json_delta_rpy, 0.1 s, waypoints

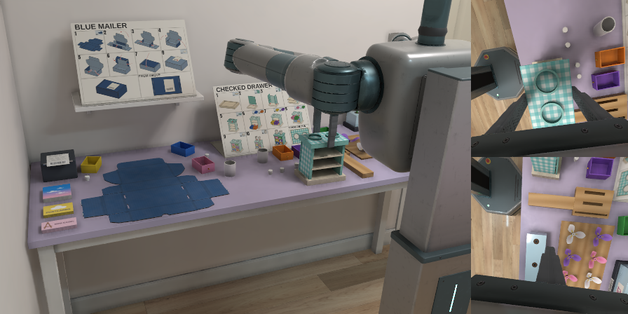R 568 -325 218, 0 0 -100, 100 -2 0, 0. L 520 -10 156, -1 -1 -100, 100 -1 -1, 100. Base. Camera -877 820 762, 87 -30 -39, -33 -95 1

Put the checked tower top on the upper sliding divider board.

{"right": {"position": {"x": 1.9, "y": -0.3, "z": -0.3}, "rotation": {"roll": 0.1, "pitch": 0.1, "yaw": 0.4}}, "left": {"position": {"x": 0.7, "y": 1.9, "z": -6.0}, "rotation": {"roll": 0.4, "pitch": -0.4, "yaw": 0.1}, "grip": 0.73}, "base": {"forward": 0.6, "left": -0.8, "turn_left": 0.0}}
